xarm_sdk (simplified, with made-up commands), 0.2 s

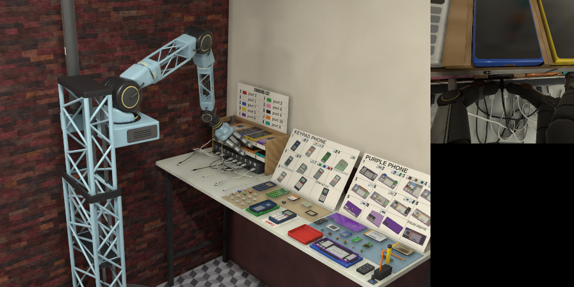R 837 198 98, 60 -14 -79, -8 -99 12, 14, tips 0 -19 157, 30 123 158, 0 18 160, -30 123 159. Camera -784 -1841 1063, 55 76 -34, 81 -58 1
arm.set_servo_cartesian([837.4, 197.7, 98.0, 171.3, -37.1, 0.9])
arm.set_gripper_position(79)
arm.move_thumb(0.0, -19.5, 157.5)
arm.move_index(30.3, 123.3, 157.7)
arm.move_middle(0.0, 17.9, 160.1)
arm.move_ring(-30.3, 122.7, 158.9)

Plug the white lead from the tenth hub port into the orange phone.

arm.set_servo_cartesian([834.3, 197.7, 99.8, 171.3, -37.1, 0.9])
arm.set_gripper_position(90)
arm.move_thumb(0.0, -21.0, 157.5)
arm.move_index(30.3, 124.4, 156.6)
arm.move_middle(0.0, 18.4, 160.0)
arm.move_ring(-30.3, 125.7, 156.3)
